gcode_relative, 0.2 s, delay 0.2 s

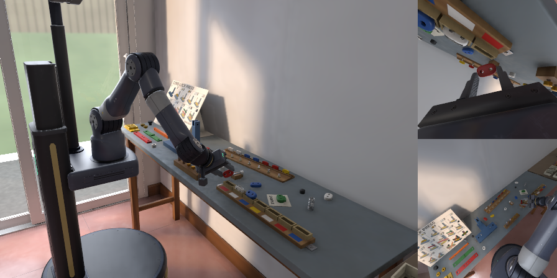R 365 -454 70, 80 15 -59, -53 63 -56, 43. Base. Camera -294 -1332 570, 52 79 -32, 84 -55 2

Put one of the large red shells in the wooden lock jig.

G91 G1 X-2.3 Y-9.6 Z1.7 A12.2 B0.0 C-11.2 S39.6
